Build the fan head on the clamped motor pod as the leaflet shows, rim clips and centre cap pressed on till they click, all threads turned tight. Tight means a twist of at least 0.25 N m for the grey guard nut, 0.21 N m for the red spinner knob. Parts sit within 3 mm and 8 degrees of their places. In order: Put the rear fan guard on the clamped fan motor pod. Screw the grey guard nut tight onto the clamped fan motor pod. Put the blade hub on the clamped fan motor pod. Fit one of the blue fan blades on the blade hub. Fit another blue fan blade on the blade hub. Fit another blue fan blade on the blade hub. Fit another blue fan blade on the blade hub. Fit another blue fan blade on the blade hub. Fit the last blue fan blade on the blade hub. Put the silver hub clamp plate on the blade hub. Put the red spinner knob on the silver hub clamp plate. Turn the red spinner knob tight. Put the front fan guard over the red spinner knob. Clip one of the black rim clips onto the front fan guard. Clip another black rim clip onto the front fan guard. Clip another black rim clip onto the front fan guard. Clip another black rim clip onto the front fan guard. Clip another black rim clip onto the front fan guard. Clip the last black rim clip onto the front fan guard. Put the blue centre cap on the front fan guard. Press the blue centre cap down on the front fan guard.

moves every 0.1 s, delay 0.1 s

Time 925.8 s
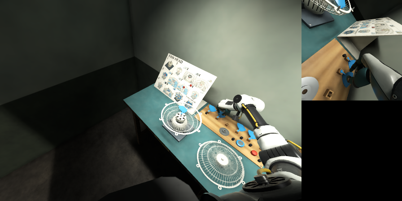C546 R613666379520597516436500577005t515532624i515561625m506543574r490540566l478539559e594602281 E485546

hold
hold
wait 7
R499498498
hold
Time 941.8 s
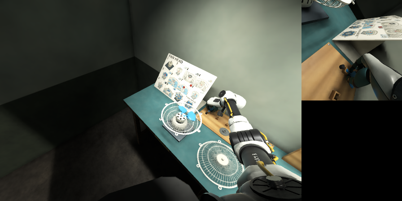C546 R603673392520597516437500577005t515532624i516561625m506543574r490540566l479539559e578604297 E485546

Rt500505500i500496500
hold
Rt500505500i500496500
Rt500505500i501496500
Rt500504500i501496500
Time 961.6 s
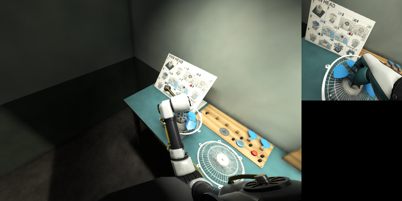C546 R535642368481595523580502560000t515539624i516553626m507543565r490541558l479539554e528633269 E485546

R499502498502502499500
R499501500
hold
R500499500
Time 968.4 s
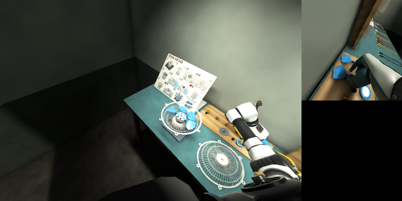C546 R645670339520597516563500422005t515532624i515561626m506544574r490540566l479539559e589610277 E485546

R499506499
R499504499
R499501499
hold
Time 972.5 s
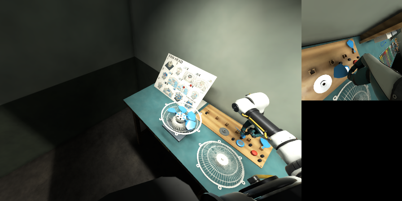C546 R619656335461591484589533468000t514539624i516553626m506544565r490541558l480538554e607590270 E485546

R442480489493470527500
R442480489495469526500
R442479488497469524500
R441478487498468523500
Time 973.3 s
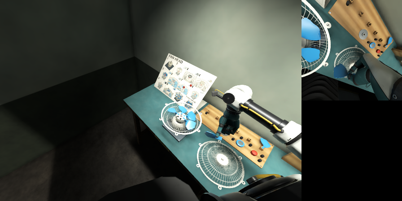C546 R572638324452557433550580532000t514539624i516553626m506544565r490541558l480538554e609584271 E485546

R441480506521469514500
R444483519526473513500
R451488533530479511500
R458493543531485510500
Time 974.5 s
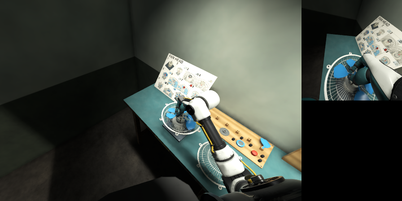C546 R532641359471595491488505599000t514539624i516553626m506544565r490541558l480538554e570627268 E485546

hold
R499500500
hold
hold
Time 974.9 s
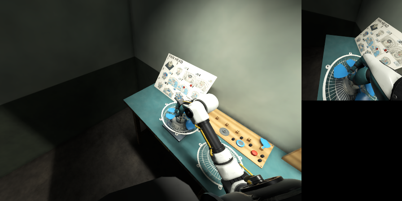C546 R532642359470595493489504599000t514539624i516553626m506544565r490541558l480538554e570627267 E485546

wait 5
R499500500502500500500
R500502500505502499500
R501503498505502499500
R500502497
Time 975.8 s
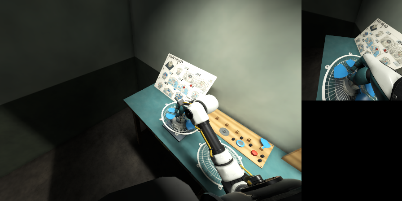C546 R532643360471596497490500600000t514539624i516553626m506544565r490541558l480538554e569628264 E485546

R499501499
hold
R498500501
R499499502
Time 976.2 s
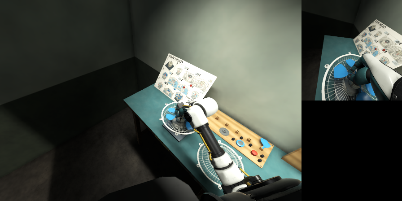C546 R532643359471596499490498600000t514539624i516553626m506544565r490541558l480538554e569628264 E485546

R500500501
hold
R500500498
hold
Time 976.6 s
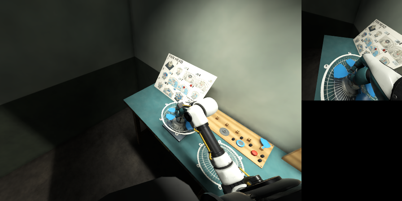C546 R532644360471596499490498600000t515539624i516553626m506544565r490541558l480538554e569628264 E485546

R498499498
R497499499
R498500500
hold
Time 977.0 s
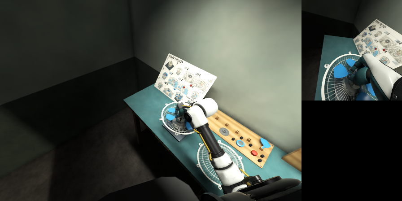C546 R532644359471596499490498600000t515539624i516553626m506544565r490541558l480538554e569628264 E485546

R500501500
R499503500
R499504499
R498504499
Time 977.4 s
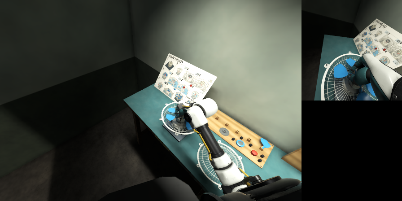C546 R532645360471596499490498600000t515539624i516553626m506544565r490541558l480538554e568628263 E485546

R499503499
R499503499
R499502500
R499501500
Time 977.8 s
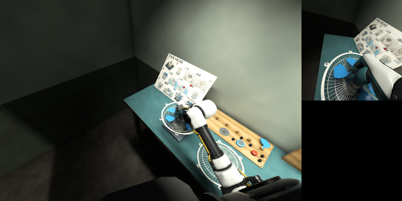C546 R532647359471596499490499600000t515539624i516553626m506544565r490541558l480538554e568629262 E485546

R499500500
hold
hold
hold
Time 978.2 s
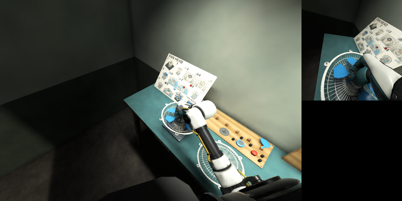C546 R532648359471596499490498600000t515539624i516553626m506544565r490541558l480538554e568629262 E485546

Rt501505498i501493498l500500501
Rt499500500i500499500l500500501
Rt500498500i500502500l501500500
Rt500496500i499504500l501500500
Rt501493500i499512500m500500502r500500502l500500501
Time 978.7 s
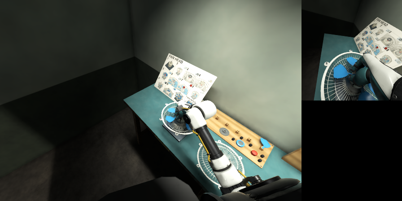C546 R532648359471596499490498600000t514537624i516554626m506544565r490541558l479538554e568629262 E485546

Rt501493500i498514500m500500506r500498503l500500503
Rt501497500i500507498m500500506r500499506
Ri500500499m500500505
R499492499t500502500m500499503l500500501
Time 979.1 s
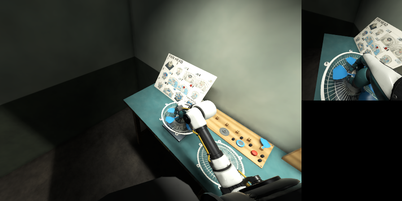C546 R532648359471596499490498600008t515531624i515564625m507544571r491539562l479538557e568629262 E485546

R499482499500501500500i500498500m500500502r500500502l500500501
R506475498496509499500m500500502l500500501
R517477495490522498500
R532481492485532496500r500501501l500501501
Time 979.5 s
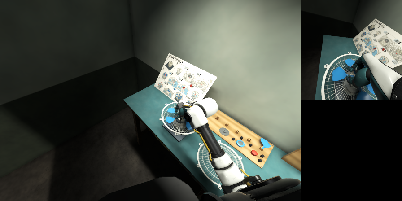C546 R534641359471596498499502600005t515532624i516562625m507543574r491539565l479538558e569627265 E485546

R545484489483535495500
R556489488483536494500l500501501
R561494489485535493500
R562500490488533492500
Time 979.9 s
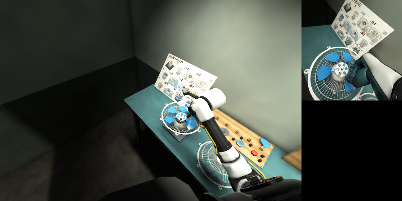C546 R554636354474596490546522586005t515532624i516562625m507543574r491540566l479539559e582619270 E485546

R561505492490531492500
R561510493493530492500
R560513493496529491500
R559515492498528491500
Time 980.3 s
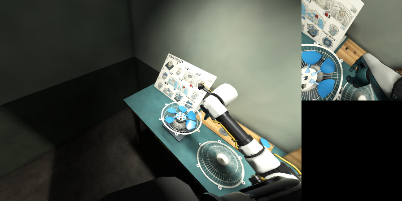C546 R579639351479597488580524555005t515532624i516562625m507543574r491540566l479539559e597606268 E485546

R558517491499527492500
R557517489500527492500
R557517487501527491500
R556516484502526491500
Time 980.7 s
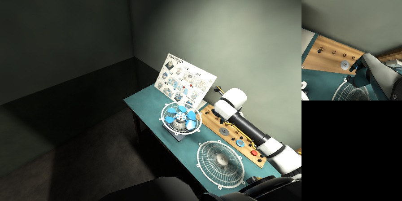C546 R603647347486599494597515519005t515532624i516562625m507543574r491540566l479539559e605596265 E485546

R556516482502526491500
R556515479503527491500
R555514477505529491500
R555513475506530491500
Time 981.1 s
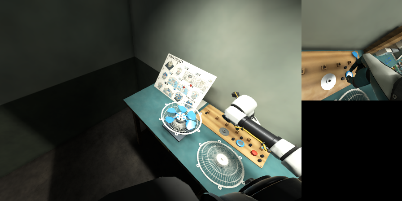C546 R627654340497600500598503482005t515532624i516562625m507543574r491540566l479539559e608591263 E485546

R553513474508531491500
R550515474510532492500
R544517476512533492500
R532517481511529493500
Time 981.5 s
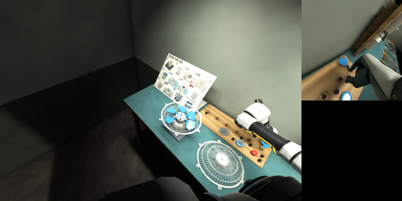C546 R649661330511599511581498441005t515532624i516562625m507543574r491540566l479539559e608592262 E485546

R516515489507519495500
R505510495504510497500
R500505498
R499501499501502499500
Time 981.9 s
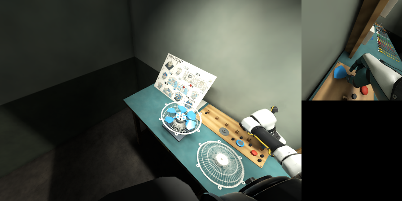C546 R656667326520597517564500423005t515532624i516562625m507543574r491540566l479539559e604598264 E485546

hold
R498498500
hold
hold
hold
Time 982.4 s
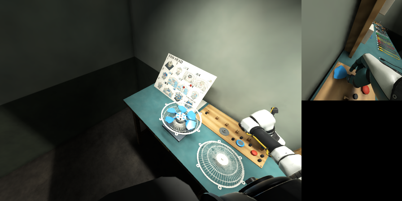C546 R656667326520596517563500422005t515532624i516562625m507543574r491540566l479539559e603599264 E485546

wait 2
R499502498
R498506497499499501500
R498509498
R499508499500500500500
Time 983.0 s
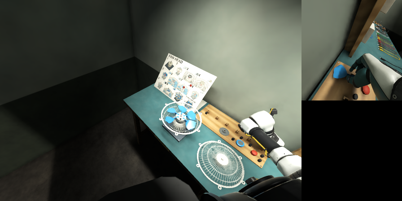C546 R656670325519597516564500423005t515532624i516562625m507543574r491540566l479539559e602601264 E485546

R498507500
R499504499
hold
R499499499
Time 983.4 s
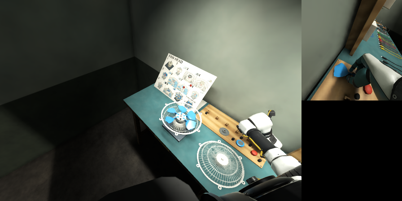C546 R656673325520597516563500423005t515532624i516562625m507543574r491540566l479539559e600603265 E485546

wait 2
Rt500505500i500495500
hold
Rt500505500i501495500
Rt500505500i501495500
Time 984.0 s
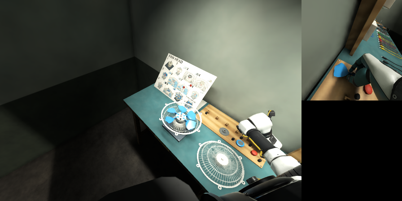C546 R656673325520597516563500423000t515536624i516558626m507543574r491540566l479539559e600603265 E485546

Rt500505500i501495500
Rt500505500i500496500
Rt500504498i500496498
Rt501508497i501492497m500500498r499500498l500500499
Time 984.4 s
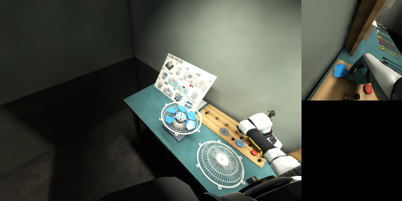C546 R656673326520597516563500423000t515539625i516555626m507543574r491540566l479539559e600603265 E485546

Rt501512495i502488495m500500497r500500497l501500497
Rm500500497
Rt501512496i502488496m500500497r500500497l501501497
Rm500500497r500500497
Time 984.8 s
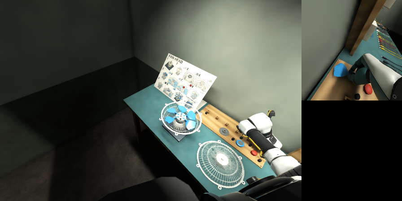C546 R656673325520597516563500423000t515540624i516554625m507543571r491540563l479539557e600603265 E485546

Rm500500497l500500498
Rm500500497r500500497l500500498
hold
Rm500500497r500501498l501499500
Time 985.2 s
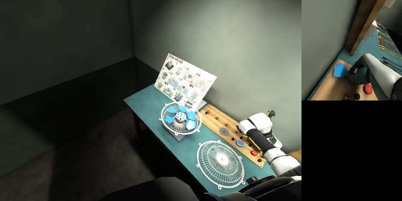C546 R656673325520597516563500423000t515540624i516554626m507544566r491540559l479540554e600603265 E485546

Rm500500498l501499500
hold
Rl501499500
hold
Rl501499501
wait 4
R498487500499498500500
R497478501497494501500
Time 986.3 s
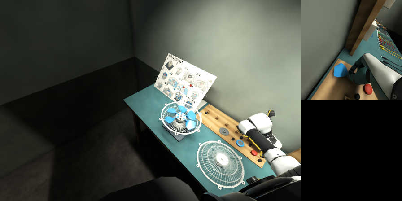C546 R656672325519597516564500423000t515540624i516554626m507544565r491541559l480538554e601602264 E485546

R492474505491484505500
R484478509485474509500
R474478512482468513500
R464479514482466515500
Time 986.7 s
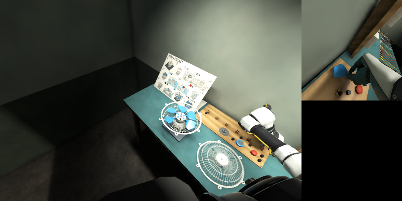C546 R650663328505600502585497447000t515540624i516554626m507544565r491541559l480538554e606594263 E485546

R457480516483464516500
R452483518485463515500
R450485521489462514500
R450486522491461513500
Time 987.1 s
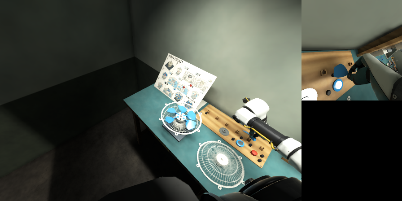C546 R631656335489597480599510496000t515540624i516554626m507544565r491541559l480538554e608590265 E485546

R451485523493459513500
R453484523494459512500
R457482521494460512500
R459480519494459513500
